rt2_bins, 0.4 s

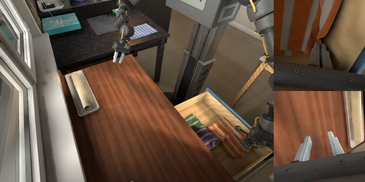R 475 -202 941, 51 15 -85, 86 -3 51, 39. L 32 625 697, -39 2 -92, -92 5 39, 2. Camera 783 602 1606, -32 -57 -76, -86 51 -1

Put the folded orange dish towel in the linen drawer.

0 128 128 128 128 128 128 163 129 128 120 129 143 128 255
